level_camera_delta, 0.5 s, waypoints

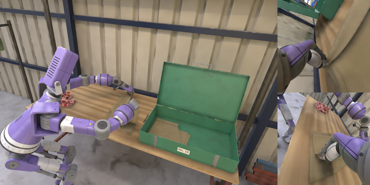R -91 859 1091, -1 100 0, -65 -1 76, 0, tips 12 34 125, 21 48 125, 3 51 127, -13 49 122. L -46 878 1531, 22 89 39, -93 8 35, 1, tips 15 -38 125, 22 -53 126, 4 -54 126, -12 -47 122. Base. Camera 947, 2 48 87, 100 -4 0

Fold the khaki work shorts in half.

R518531488500500500499t509545476i497475486m503483491r500498500 L513520493500500500499t506457475i497528485m501514492r500500500 B500500500
